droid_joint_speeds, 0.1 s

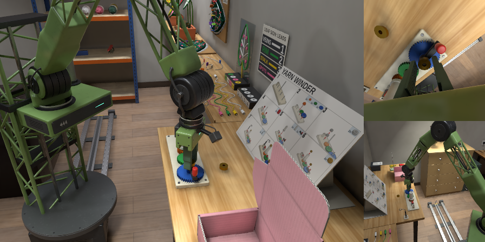R joints 7 38 110 0 32 -15, 797 -93 52, 0 0 -100, 14 -99 0, 35. Torso joints 585. Base. Camera 1128 -697 580, -45 75 -48, 86 51 0

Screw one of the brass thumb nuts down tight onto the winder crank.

[0.00, 0.00, 0.00, 0.00, 0.00, 0.02, 0.83, 0.000, 0.000, 0.000, 0.00]
